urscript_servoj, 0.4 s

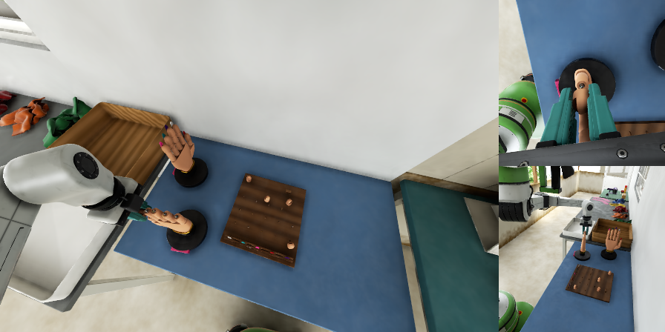R joints -102 79 94 69 -81 -83 121, 581 513 990, 0 0 -100, 100 2 0, 19. Torso joints 534. Base. Head 10 59. Camera 509 207 1439, 51 9 -86, 17 -99 0
servoj([-1.7822, 1.3778, 1.6320, 1.2073, -1.4102, -1.4472, 2.1143])
rq_move(205)
set_torso([0.534])
set_base([0.000, 0.000, 0.0000])
set_head([0.1725, 1.0292])

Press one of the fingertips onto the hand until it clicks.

servoj([-1.7789, 1.3513, 1.6409, 1.1930, -1.3902, -1.4274, 2.1204])
rq_move(228)
set_head([0.1714, 1.0285])
